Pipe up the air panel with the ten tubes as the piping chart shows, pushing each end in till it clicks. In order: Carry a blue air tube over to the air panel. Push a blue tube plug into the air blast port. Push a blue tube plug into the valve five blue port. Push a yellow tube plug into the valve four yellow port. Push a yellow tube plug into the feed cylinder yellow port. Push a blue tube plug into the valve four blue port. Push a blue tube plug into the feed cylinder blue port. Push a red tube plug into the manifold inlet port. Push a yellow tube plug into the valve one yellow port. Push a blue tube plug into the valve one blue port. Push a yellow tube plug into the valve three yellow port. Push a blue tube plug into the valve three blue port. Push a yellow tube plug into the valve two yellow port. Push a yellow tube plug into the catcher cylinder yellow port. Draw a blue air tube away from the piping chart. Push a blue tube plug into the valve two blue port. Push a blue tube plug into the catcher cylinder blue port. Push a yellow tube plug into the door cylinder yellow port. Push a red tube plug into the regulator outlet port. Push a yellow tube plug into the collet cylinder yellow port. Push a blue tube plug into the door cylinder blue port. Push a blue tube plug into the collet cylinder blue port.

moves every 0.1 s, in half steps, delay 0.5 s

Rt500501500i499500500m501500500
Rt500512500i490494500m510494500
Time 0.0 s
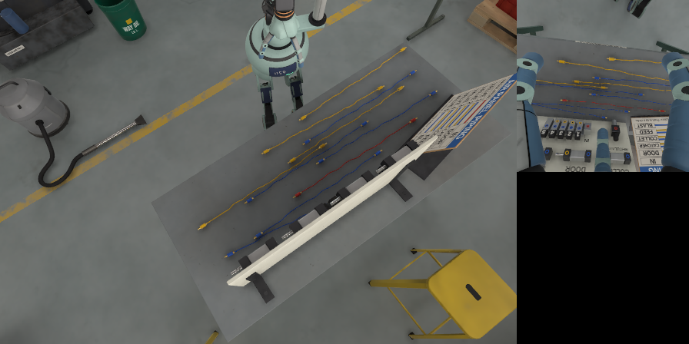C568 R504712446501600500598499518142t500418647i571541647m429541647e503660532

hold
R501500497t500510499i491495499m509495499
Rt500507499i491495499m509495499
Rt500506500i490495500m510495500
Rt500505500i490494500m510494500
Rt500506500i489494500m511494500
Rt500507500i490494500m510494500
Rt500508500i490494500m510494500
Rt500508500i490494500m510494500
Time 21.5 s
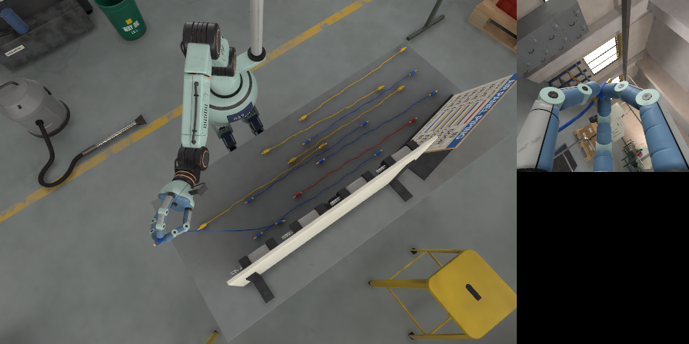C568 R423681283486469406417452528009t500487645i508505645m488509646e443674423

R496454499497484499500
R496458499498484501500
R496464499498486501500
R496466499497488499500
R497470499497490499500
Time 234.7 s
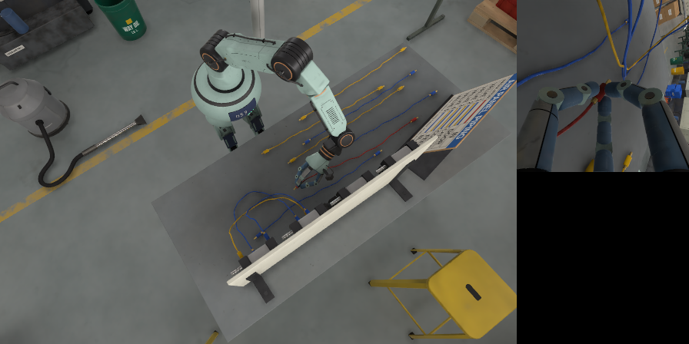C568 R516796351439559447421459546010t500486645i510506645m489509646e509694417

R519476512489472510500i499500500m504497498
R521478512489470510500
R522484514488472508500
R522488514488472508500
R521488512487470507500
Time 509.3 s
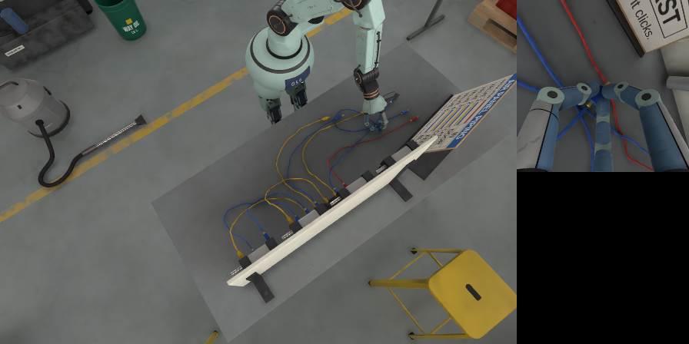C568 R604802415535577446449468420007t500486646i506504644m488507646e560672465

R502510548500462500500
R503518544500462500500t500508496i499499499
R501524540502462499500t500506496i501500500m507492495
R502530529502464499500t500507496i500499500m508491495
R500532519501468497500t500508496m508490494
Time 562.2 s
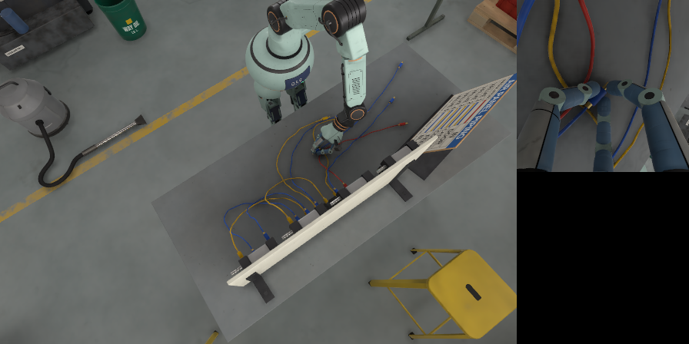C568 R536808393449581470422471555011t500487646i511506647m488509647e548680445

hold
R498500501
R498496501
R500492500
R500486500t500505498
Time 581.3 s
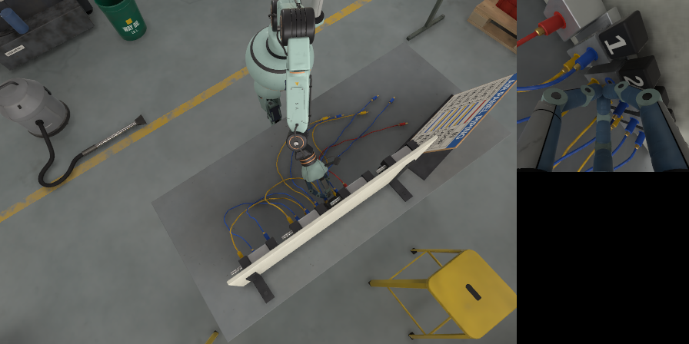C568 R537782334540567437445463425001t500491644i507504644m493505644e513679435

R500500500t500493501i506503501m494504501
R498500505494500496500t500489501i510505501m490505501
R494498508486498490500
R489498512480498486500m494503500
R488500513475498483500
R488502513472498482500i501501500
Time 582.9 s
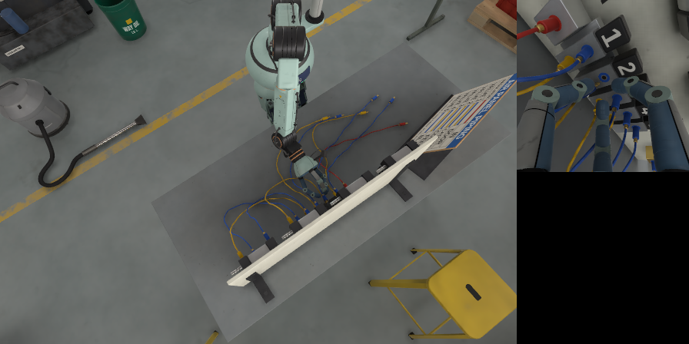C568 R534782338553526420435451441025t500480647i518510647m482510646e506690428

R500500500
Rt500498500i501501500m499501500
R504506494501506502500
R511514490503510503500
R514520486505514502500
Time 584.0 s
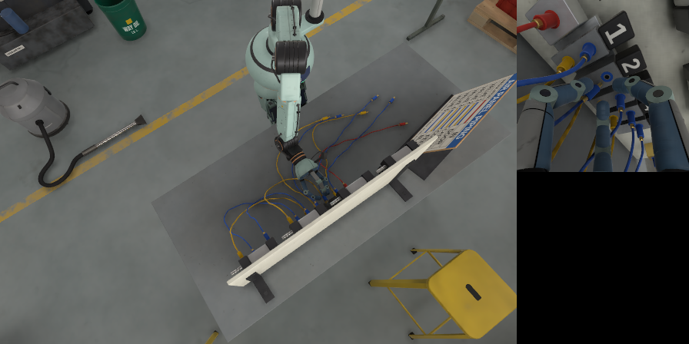C568 R535786336549513414428450451028t500478647i519511647m481511646e509699424

Rt500506499i496497500m504498500
hold
Rt500504499i495497498m505497498
Rt500504501i495497500m504497500
Rm503498500
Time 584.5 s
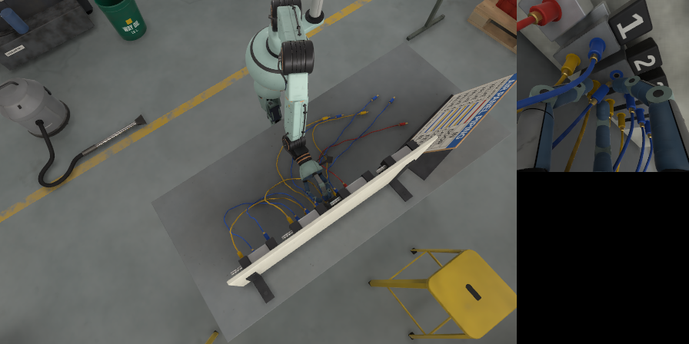C568 R536789335541517411425451456028t500478647i519511647m481511646e513699424

Rt500504501
Rt500505500i496498500m504498500
Rt500504498i496498498m504497498
Rt500507496i492496496m508495496
hold
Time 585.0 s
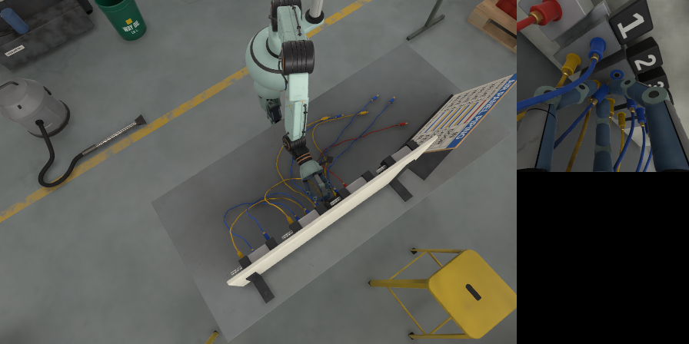C568 R536790335541517410425451456017t500483646i514508646m486508646e513699424

Rt500506497
hold
hold
R498496501503496503500
R495492504508492506500
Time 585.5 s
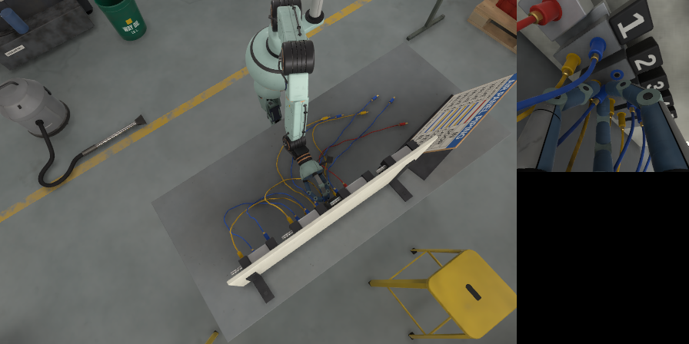C568 R536790335541517410425451456010t500487647i510506646m488508647e513699424

R492488507513490506500
R493486509518486509500
R494484506519484510500
R496484506519484512500t500507497i493496496m509494495
R497484503519486512500t500506498i494497497m508495496
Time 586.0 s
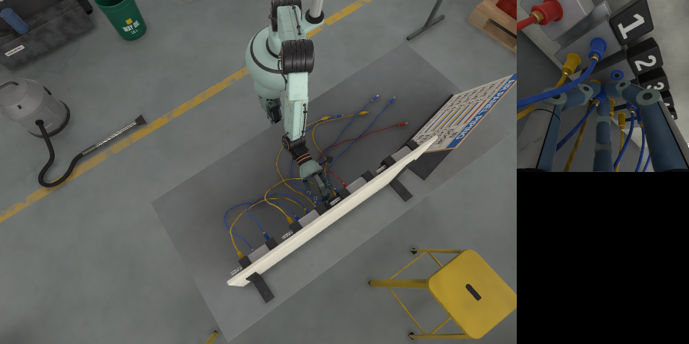C568 R536789335542519411426451454009t500488646i510505646m488508647e513698424

R498484501517486511500t500507497i493496496m509494495
R500488500513488508500i492496496
R499492498511492507500i493496496
Rt500505497i494497497m507495496
hold
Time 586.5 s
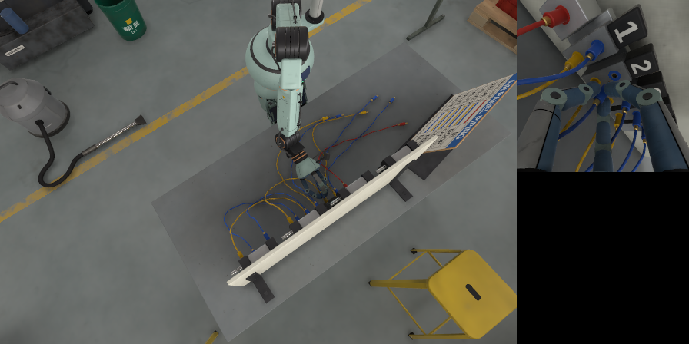C568 R535786337550537422437453438009t500488646i510505646m488508646e508689428

hold
hold
hold
R504498499500498500500t500507497i492496496m509494495
R507496495500496500500t500508497m510494495
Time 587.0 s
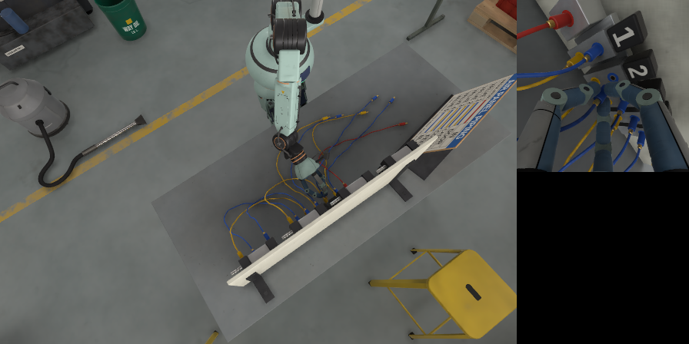C568 R535784337553547429445456429009t500488646i509505646m488508646e507684431

R507496491
R506500492
R504502492
hold
R501500496
hold
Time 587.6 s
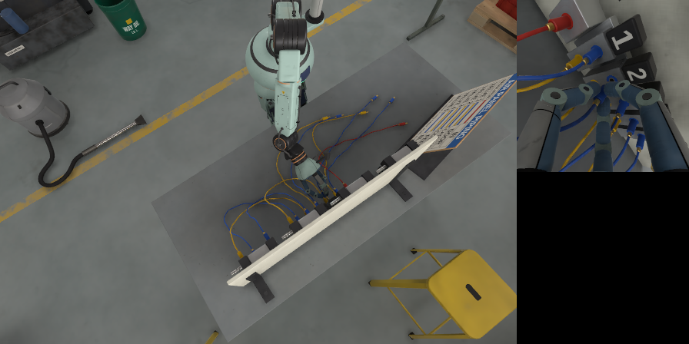C568 R536783336554547430446456428009t500488646i509505646m488508646e507684431

R501502497
R503500497
R503500497
R502500495i491495495m510493495
R504500494
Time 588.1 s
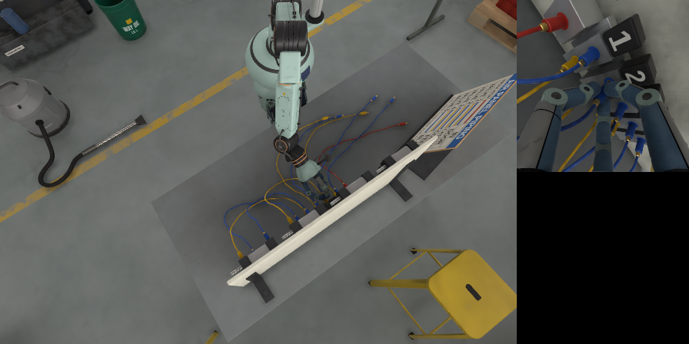C568 R536783335554547430446456428009t500488647i509505646m488508646e508685430

R504502494t500509496i490495495m511492494
R506502492t500510495i489494494m513492493
Rt500511494i488493492m514491491
R504502494
Rm514491492
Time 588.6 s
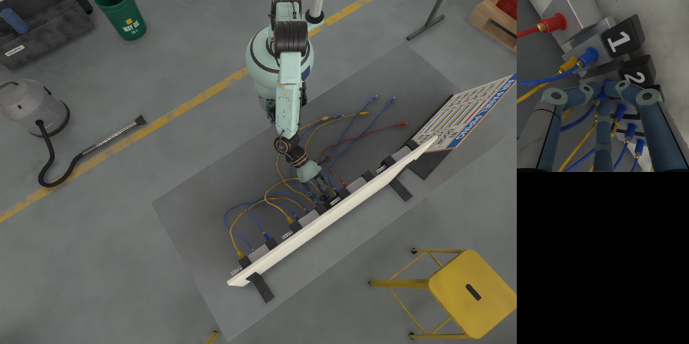C568 R537783334554547430446456428009t500488647i509505646m488508647e508686430

hold
hold
Rt500509495i490494494m512492493
R502502499497500499500t500503498i497498498m506496497
R501506502488502491500t500496500i505503501m498501500
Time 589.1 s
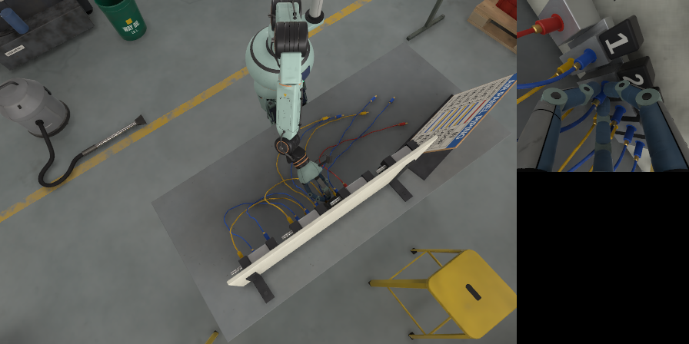C568 R537783333554546430446456429008t500488646i509505645m488507646e508686430

R499508503477504483500t500493500i508505501m496502500
R497510503472508480500i508505501m495502500
R494510506471508478500
R494508506472508480500i502501500m496502500
R496508506474506481500
R497504503485504488500i499500500
Rm499500501
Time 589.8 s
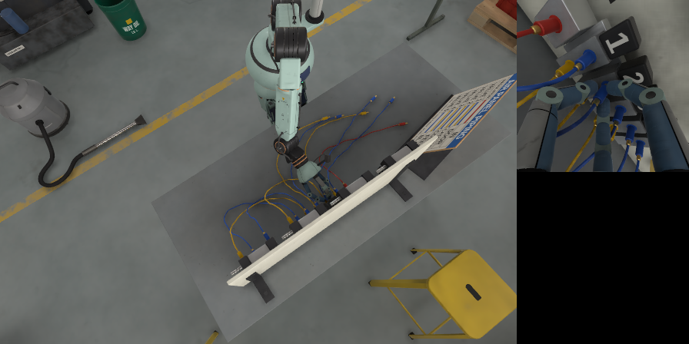C568 R537784333556534424441453435017t500483646i514508646m486509646e507689428

Rm500500501
hold
Rt500504500i496498500m504498500
R503500501m505497499
R503500503t500504500i496498500m505497499
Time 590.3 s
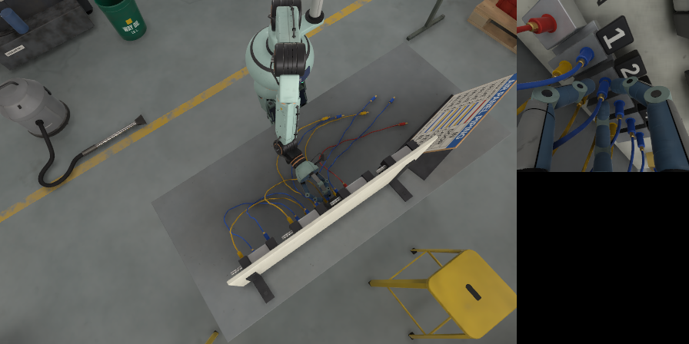C568 R536785334555511417431450448024t500481646i517509646m482511646e507700423

Rt500504500i496498500m505497500
Rt500504500i496498500m504498500
R499498498t500504500i496497500m504498500
R501498496t500504500i500500499m501500500
R503498490t500509496i487493493m513493493
R506500487t500519489i476486483m525486483
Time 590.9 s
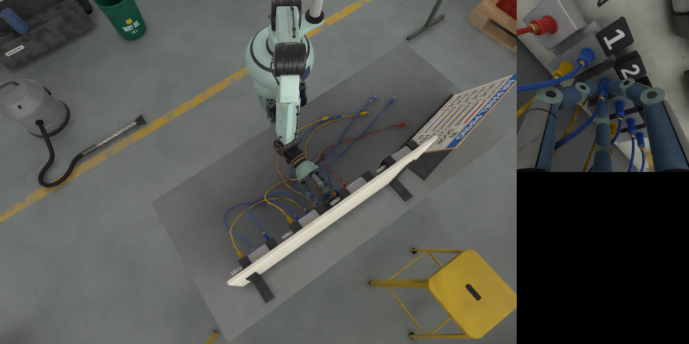C568 R536785335555511417431450448016t500484646i513508646m486508646e507700423

R510500486t500525483i468481474m532481473
R511500483
R511500483
R511500483i470483475
hold
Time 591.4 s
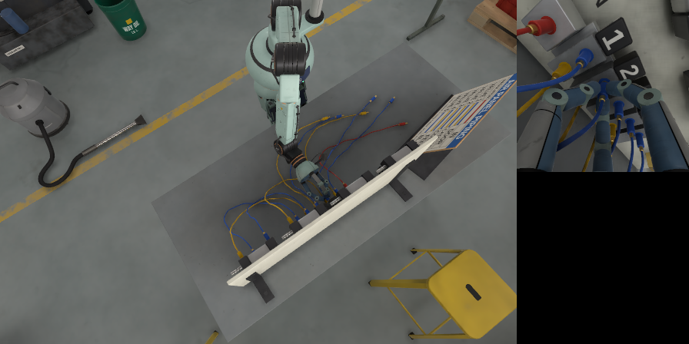C568 R536784334555511417431450448009t500488647i511506646m489507647e507700423

hold
R503502497
R497500503i470483476m531483475
R497500503t500517490i477487484m524487483
Rt500504497i492496495m509496495
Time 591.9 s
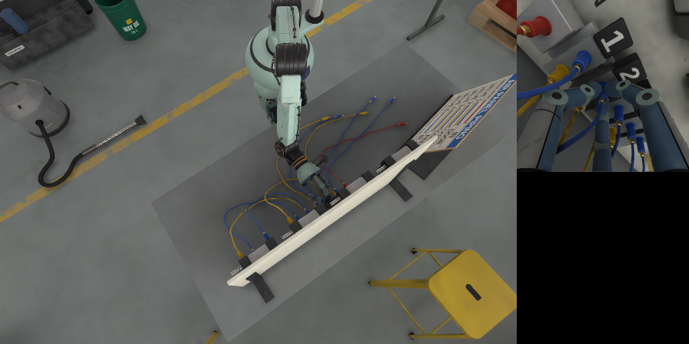C568 R538784333555511417431450448006t500490646i509505645m489505646e508701423

R499500503t500495500i504502500m498502500
Rt500494501i505503501m496503501
Rt500494501i505503501m496504500
R497498503t500493501i507505501m493505500
R489492517t500494500i506504500
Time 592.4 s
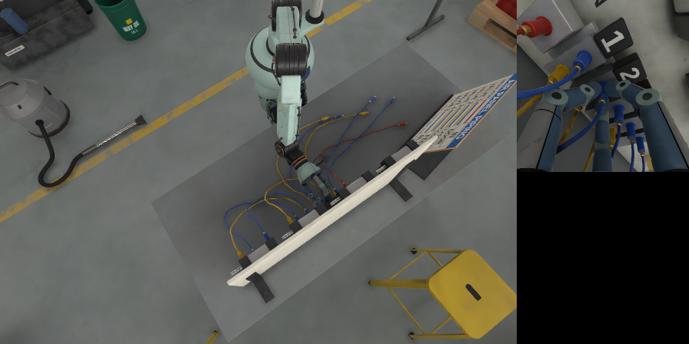C568 R537784333555511417431450448006t500489646i509505646m489505646e508700423

R480482533
R480466552500494500500
R486452569503486501500
R503454582506476504500
R520460588506470506500
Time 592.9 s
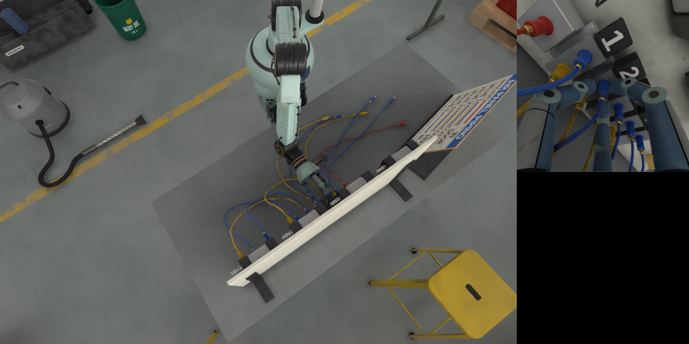C568 R537784334555511417431450448023t500480647i517510647m483510646e508700423

R534470590506466506500
R539478588506462506500
R543486585507462508500
R542490578507462508500
R544494576507460508500
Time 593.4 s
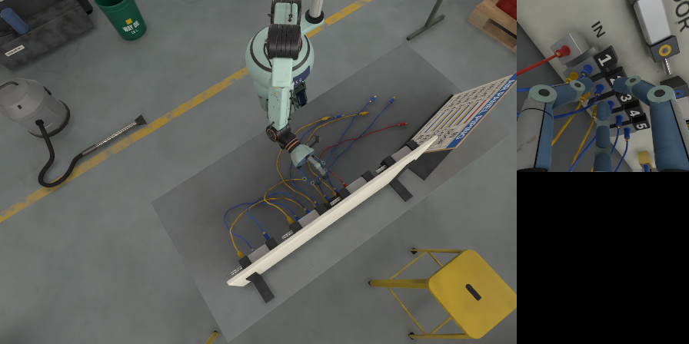C568 R535775352564514424439450439030t500478647i520512646m480512647e503687429

R545498573505460509500
R544500569506462511500
R543502568506462511500
R542502566503462509500
R542506564501462510500
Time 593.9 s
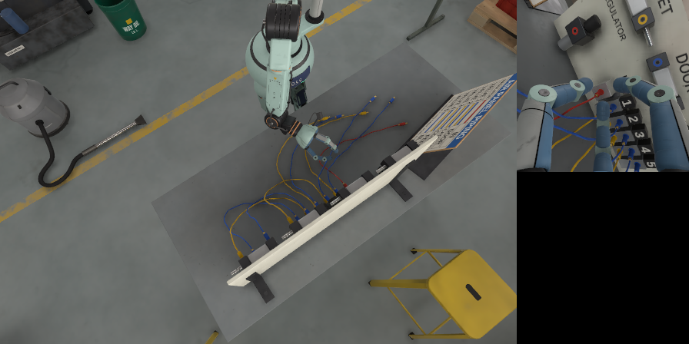C568 R546770375583523449465451420030t500477647i520512646m480512647e502676437

R542508564501462510500
R544508565502462512500
R543510563500462513500
R544512565500462511500
R544516565499464509500
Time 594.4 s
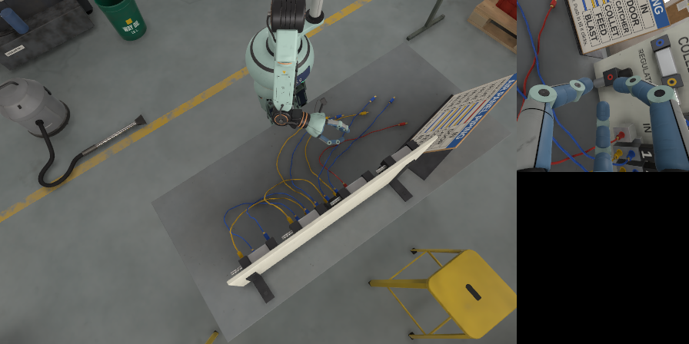C568 R558771394592533480498453412030t500477647i520512646m480512647e506672441

R546518564500464511500
R548520564498464511500
R549524566497464510500
R547530568497464510500
R550536569495464510500
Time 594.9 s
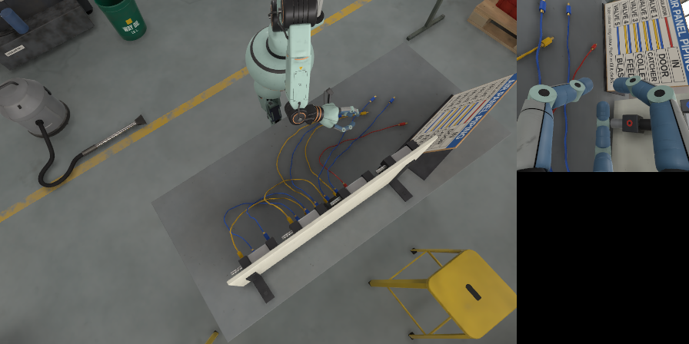C568 R570774412590542512533454417030t500477647i520512646m480512647e514670443

R552544571494464508500
R552552569494466508500
R543560557494470508500
R536564547496474506500
R526558531497484503500
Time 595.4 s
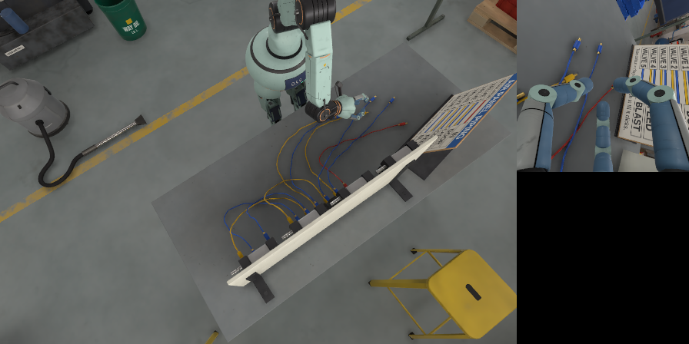C568 R583781431577551539562457434030t500477647i520512646m480512647e526671444

R517544517499492503500
R507524508
hold
hold
hold
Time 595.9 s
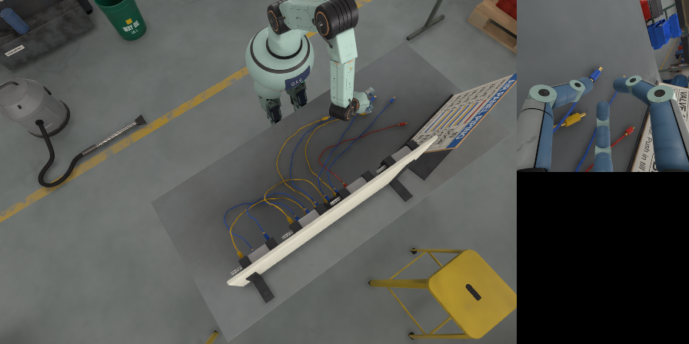C568 R595797447559558556580459457030t500477647i520512646m480512647e542680443

R513504508
R528510518
R534522524500502500500
R531532523
R522532515
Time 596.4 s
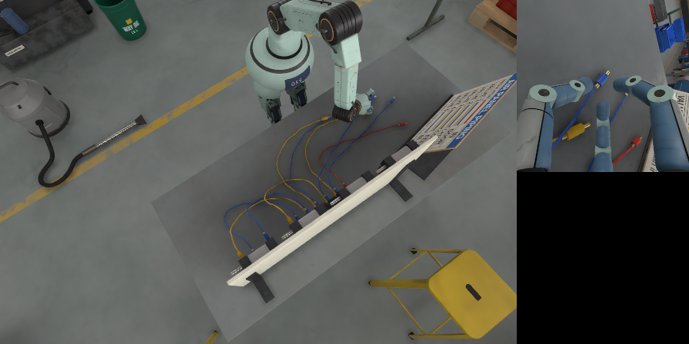C568 R596801449558559557582460458030t500477647i520512646m480512647e546684441

R511528507t500506500i495497500m505497500
R503520501t500511500i490494500m509494500
R502516499t500507502i490494500m507492501
R502514499t500497501i497498498m499496499
Rt500497499i497498496m501493496
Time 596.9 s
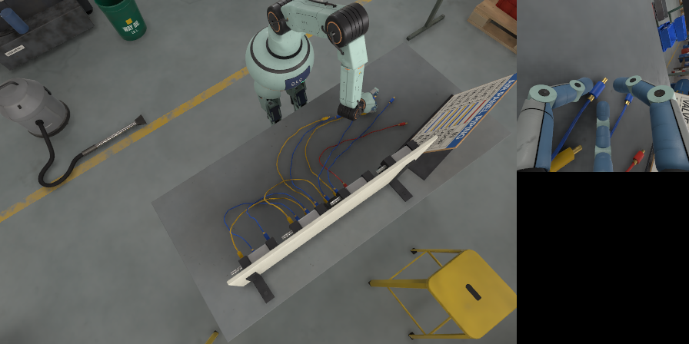C568 R603807454558559556581460458030t500477647i520512646m480512647e551687442

Rt500500498i494497495m505490494
hold
R502508499
R502506499498500501500
R501504497
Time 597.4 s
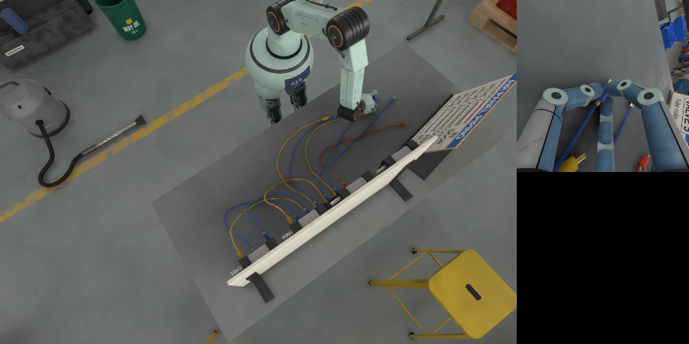C568 R604809454559558556581460457010t500491644i511506646m490513646e553690441

hold
hold
R502504499
hold
R502502499t500502500i499499499m506492496
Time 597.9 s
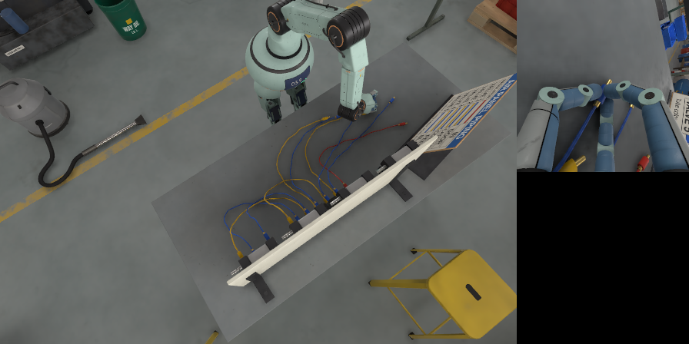C568 R604809454559559556581459458007t500490642i508505643m490512645e553690441

R500500500
R500494500
R500488500
R499480498t500504498m503494498
R497468497t500502499i502502502m499496500
R494458496i503502503m497497501
